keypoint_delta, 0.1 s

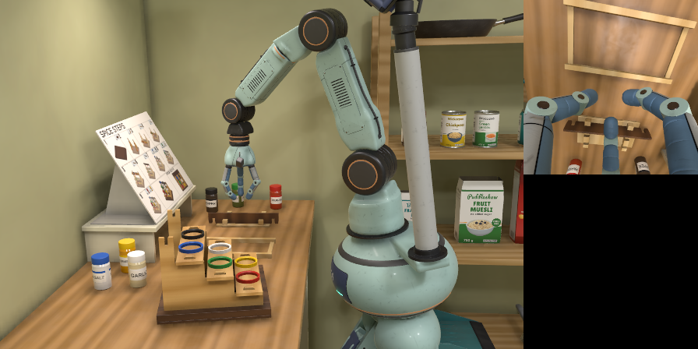R -75 441 1596, -1 100 -2, -89 0 47, 33, tips 0 -25 146, 21 12 146, -21 13 146. Base. Camera 1445, -1 23 97, 100 3 0

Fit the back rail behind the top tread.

R499523559493499502509499504t500503499i495498499m504498499 B500500500
